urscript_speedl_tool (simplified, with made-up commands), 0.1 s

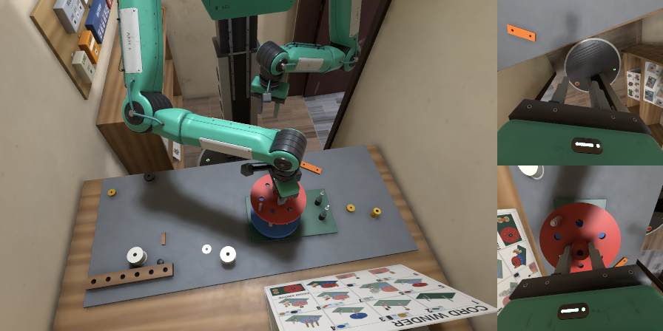R 87 680 357, 0 100 0, -28 0 96, 33. L 68 670 669, 0 100 0, -94 0 34, 44. Base. Camera 851, 0 83 56, 100 0 0

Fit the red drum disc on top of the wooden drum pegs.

right: speedl(in_tool([0.001, 0.004, 0.022, 0.00, 0.00, 0.00]), a=5)
right: rq_move(210)
left: speedl(in_tool([0.000, 0.000, 0.000, 0.00, 0.00, 0.00]), a=5)
left: rq_move(154)
set_base([0.000, 0.000, 0.00])
